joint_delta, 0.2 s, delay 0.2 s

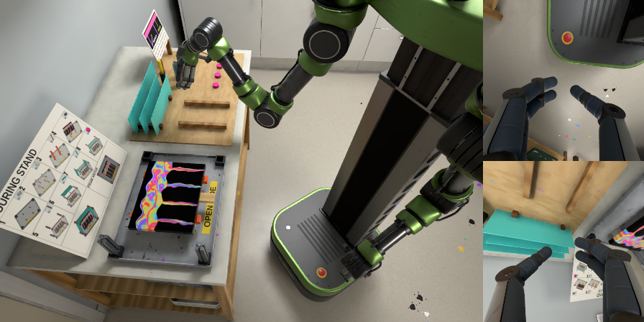R joints 55 18 127 -6 -100 -131, 400 -602 1002, 50 0 -87, 11 99 6, 35, tips 0 -27 145, 12 25 147, -12 26 146. L joints 1 -31 94 -1 -100 -1, 147 223 532, 5 0 -100, -100 0 -5, 20, tips 0 19 145, 12 -18 146, -12 -18 146. Torso joints 546. Base. Camera 652 291 1748, -28 -50 -82, -86 52 -2

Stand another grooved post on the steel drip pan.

R590574381477547518501t500500499i500500500m500499500 L499500500500500501501t500500501i500500501m500500501 B500500500
